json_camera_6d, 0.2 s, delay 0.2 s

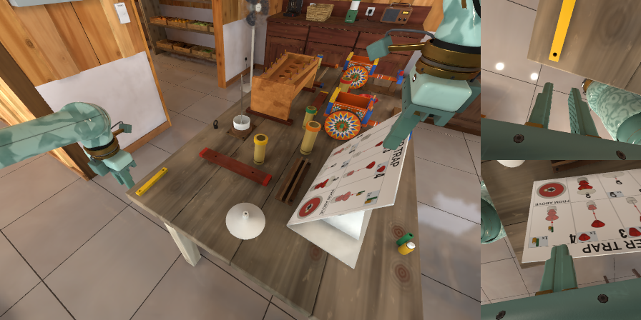R 269 -33 343, 1 70 71, 50 -62 60, 0. L -333 64 565, -1 71 71, 90 31 -30, 22. Base. Head 0 45. Camera 548, 0 -71 -71
{"right": {"position": [0.269, -0.033, 0.343], "rotation": [-0.866, -0.353, 0.354, 0.500, -0.620, 0.605], "gripper": 0.000}, "left": {"position": [-0.333, 0.064, 0.565], "rotation": [0.433, -0.633, 0.641, 0.901, 0.314, -0.298], "gripper": 0.022}, "base": [0.000, 0.000, 0.000], "head": [0.001, 0.786]}

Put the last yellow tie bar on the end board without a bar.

{"right": {"position": [0.269, -0.033, 0.343], "rotation": [-0.866, -0.353, 0.354, 0.500, -0.620, 0.605], "gripper": 0.000}, "left": {"position": [-0.323, 0.037, 0.600], "rotation": [0.455, -0.626, 0.634, 0.891, 0.329, -0.314], "gripper": 0.053}, "base": [0.000, 0.000, 0.000], "head": [0.000, 0.786]}
